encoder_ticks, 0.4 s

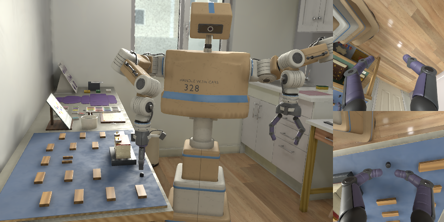R joints 101 14 -122 68 -65 19 138, 484 -222 46, 0 0 -100, 99 13 0, 25, tips 0 -21 130, 0 21 130. L joints 126 46 -121 121 -74 18 40, 344 317 150, 0 0 -100, 51 86 0, 68, tips 0 43 146, 0 -42 147. Torso joints 490. Base. Camera 1571 -21 518, -97 -10 -22, -11 99 3
3199,2209,657,2821,1310,2270,3616,25,0,-21,130,0,21,130,3486,2575,671,3421,1204,2248,2503,68,0,43,146,0,-42,147,490,0,0,2048

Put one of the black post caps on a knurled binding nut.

3154,2190,646,2776,1330,2261,3601,25,0,-21,130,0,21,130,3486,2575,671,3421,1204,2248,2503,68,0,42,146,0,-43,147,490,0,0,2048
